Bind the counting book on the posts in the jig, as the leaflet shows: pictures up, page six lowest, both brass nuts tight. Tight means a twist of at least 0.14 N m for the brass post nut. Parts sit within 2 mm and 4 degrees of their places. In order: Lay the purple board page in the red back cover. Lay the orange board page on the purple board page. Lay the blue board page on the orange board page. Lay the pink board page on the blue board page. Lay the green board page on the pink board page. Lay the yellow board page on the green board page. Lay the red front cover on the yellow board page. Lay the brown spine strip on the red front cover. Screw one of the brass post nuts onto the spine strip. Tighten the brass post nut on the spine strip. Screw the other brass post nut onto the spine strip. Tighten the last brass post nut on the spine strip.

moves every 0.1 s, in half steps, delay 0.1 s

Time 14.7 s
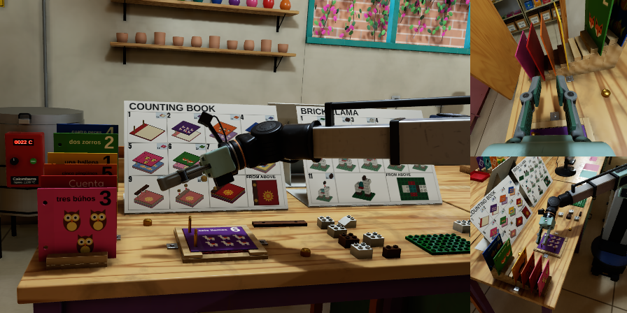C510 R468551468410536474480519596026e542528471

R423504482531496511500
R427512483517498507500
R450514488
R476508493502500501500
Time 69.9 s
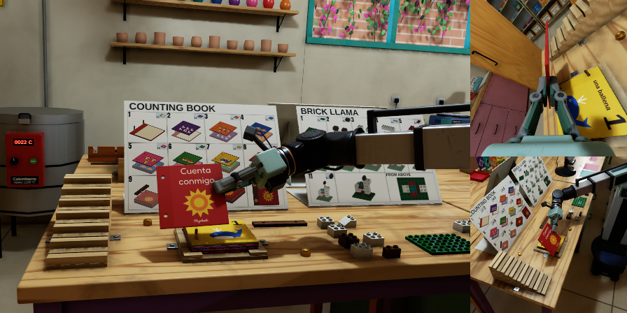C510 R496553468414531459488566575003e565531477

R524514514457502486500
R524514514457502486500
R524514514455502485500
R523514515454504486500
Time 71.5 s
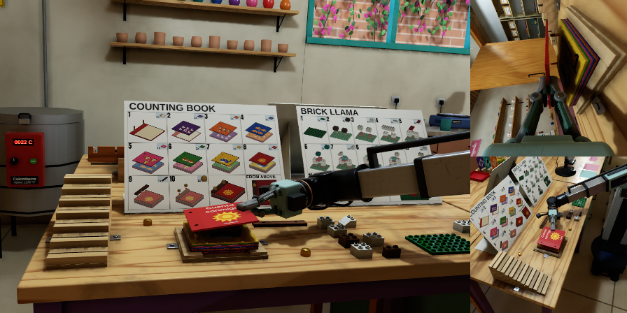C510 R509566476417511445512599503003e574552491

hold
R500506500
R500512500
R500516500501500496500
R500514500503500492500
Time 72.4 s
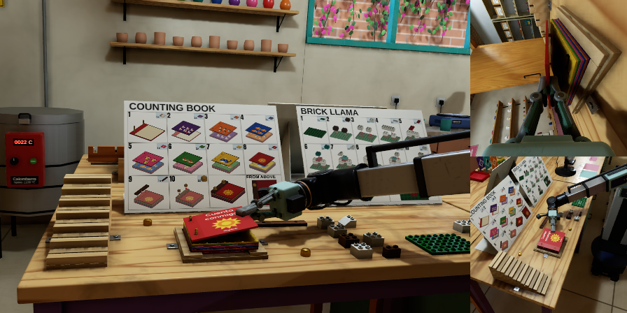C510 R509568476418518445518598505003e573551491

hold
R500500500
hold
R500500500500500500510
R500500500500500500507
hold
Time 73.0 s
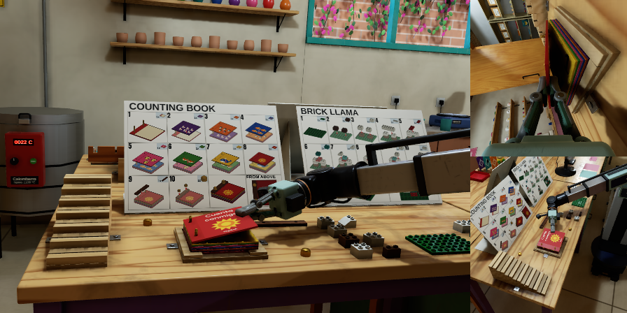C510 R509568476419520445520598505003e573550491

hold
hold
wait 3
R519500503
R538500508
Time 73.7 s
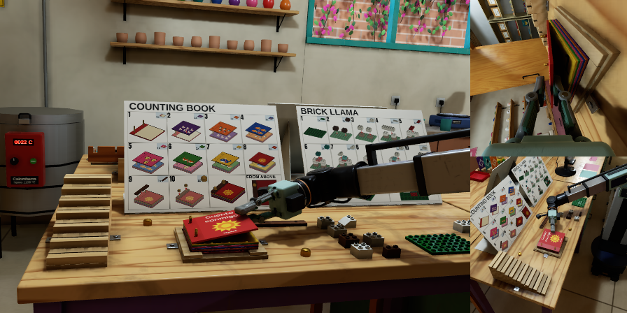C510 R509568476419520445520598505013e573550491

R552488513
R550470512502500501500
R535450509512498508500
R521440504525494517500
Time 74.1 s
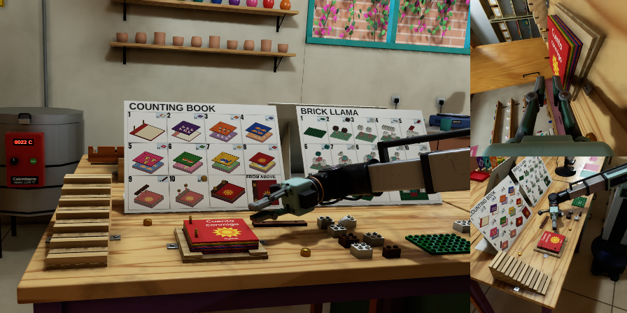C510 R517566478418519446520598506013e579549491

R507452500547488531500
R503474499565484543500
R500492500584480558500
R499500502599476568500
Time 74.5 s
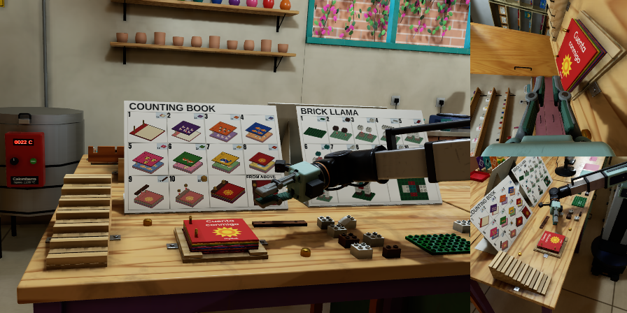C510 R519558478418520446500594534013e582541491

R500500500607474574500
R500500500612472574500
R500500500613472575500
R500500500613472575500
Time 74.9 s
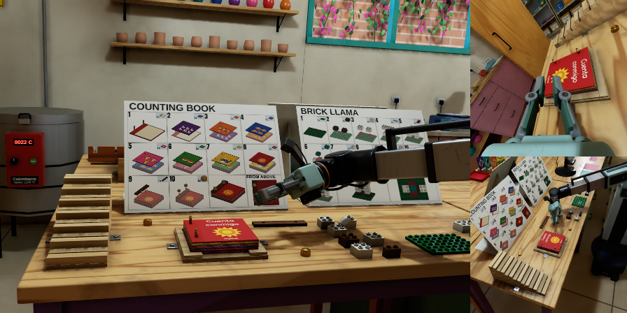C510 R519558478418520446459547578013e582541491

R500500500612472577500
R500500500612472577500
R500500500612472577500
R500500500614474578500
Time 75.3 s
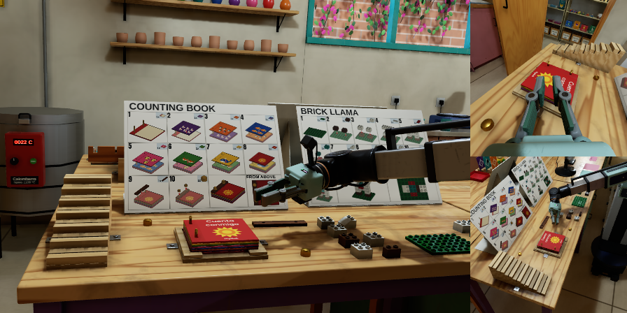C510 R519558478419520446442469575013e582541492

R500500500614474578500
R500500500608474572527
R501502506584476551500
R505502511559478527500
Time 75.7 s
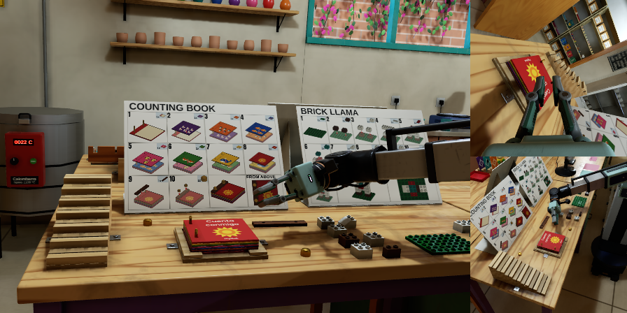C510 R519558478418520446462411525018e582541491

R509504518542480509500
R512504522538478501500
R513506523539478499500
R511504524540478500500
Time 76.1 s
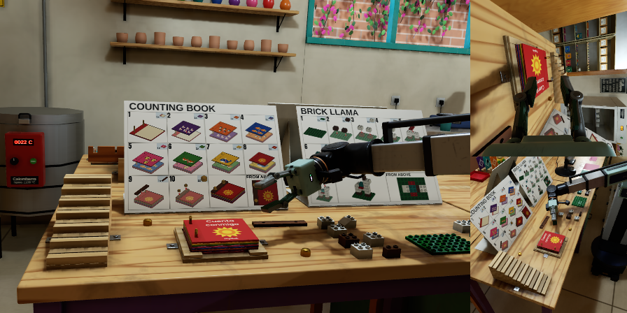C510 R520559481424529442467406495040e581538495

R512504522540478500500
R511506524540476500500
R512506525542476499500
R512506525542476499500
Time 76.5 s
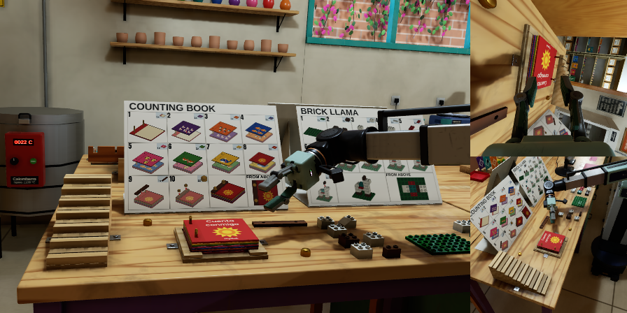C510 R522560485432543441470410468040e578532500

R513504523542478499500
R512504525540478500500
R512504525540478500500
R511504527540476500500
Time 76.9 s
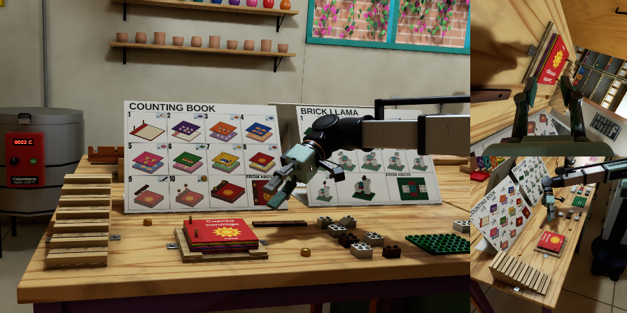C510 R524561489440558445476421443040e576526502

R511504524540476500500
R511506524540476500500
R512504525540478500500
R511504527542478499500
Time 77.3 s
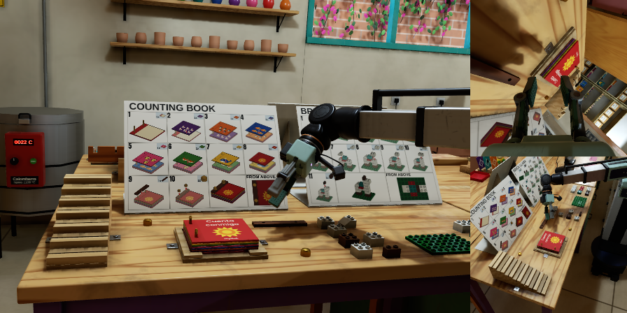C510 R526562494447570453486437423040e574521503

R511504527542478499500
R511504527542478499500
R512504525540478500500
R512502525540478500500
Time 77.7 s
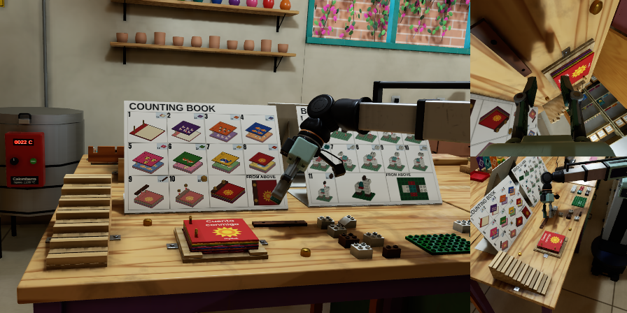C510 R528562498453581465497458409040e573516501

R511504527540476500500
R511504527540476500500
R511504527540478500500
R511506524539478499500
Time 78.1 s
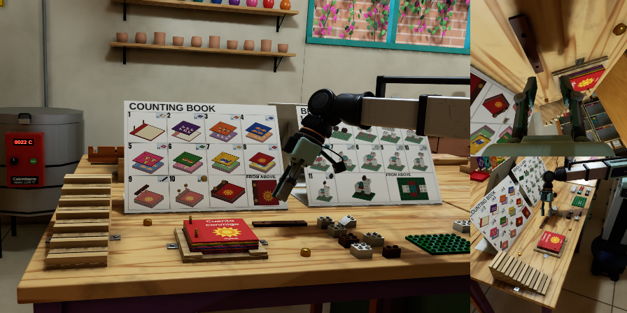C510 R530563503456587478510481402040e573513498

R508522520532484499500
R506536516523488501500
R504534508
R502520504
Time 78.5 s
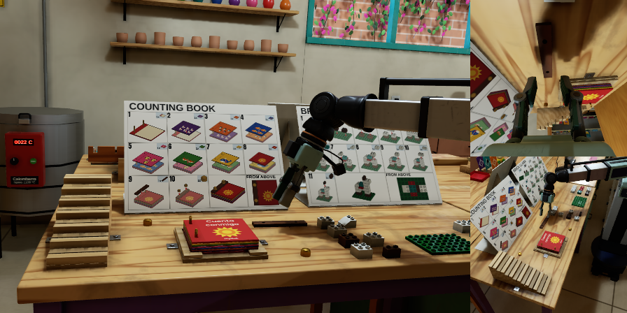C510 R532567506458590490520499402040e574514494

hold
hold
hold
R500524500
R500546500
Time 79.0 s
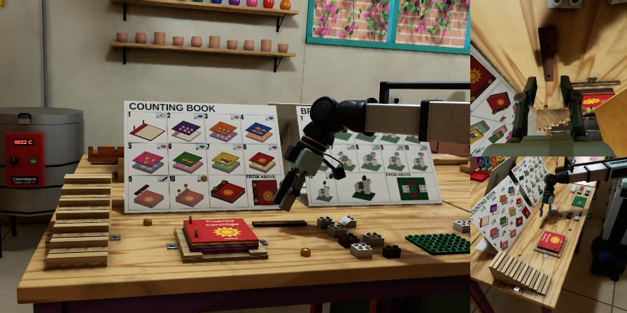C510 R532568506457590491520500402040e574516494

R500558500
R500552500
R500532500
hold
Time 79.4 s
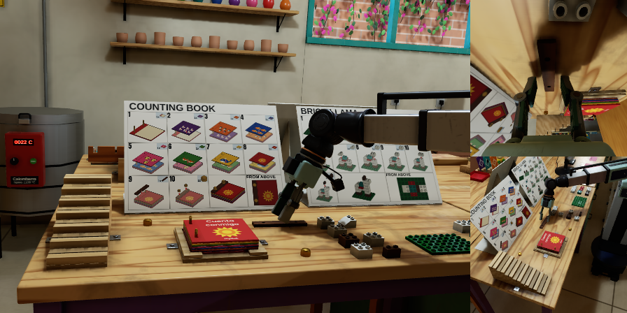C510 R532576506457590491520500402040e574523494

hold
hold
R500500500501500498472
hold
hold
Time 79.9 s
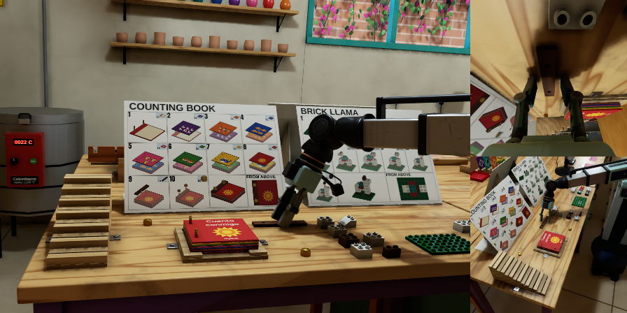C510 R532578506458590491520500402040e574524494

hold
hold
hold
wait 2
R500470500
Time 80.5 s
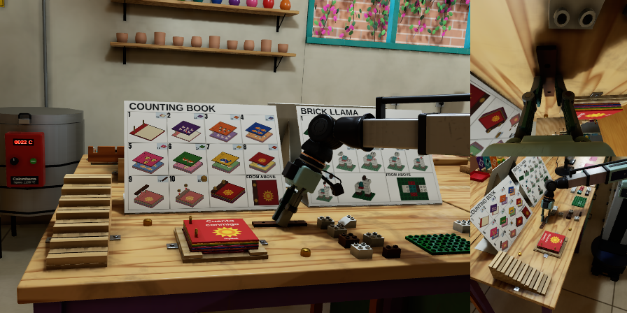C510 R532578506458590492520500402021e574524494

R498438499
R494406494500506500500
R487402487500512500500
R472426477500524500500
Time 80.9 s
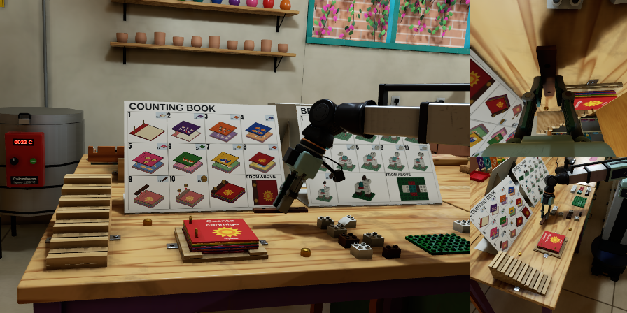C510 R531568506458590492519500402021e574517494

R460456466500536500500
R450484460499544502500
R445496456501548503500
R445500456502548501500
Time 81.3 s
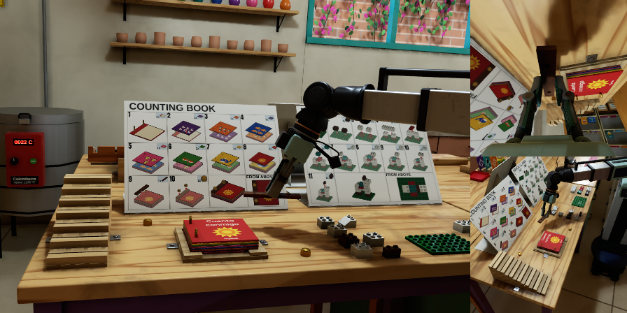C510 R525560500457590501498500400021e569509485

R445500456502548501500
R448500456500548500500
R448500456499548502500
R448500456499548502500
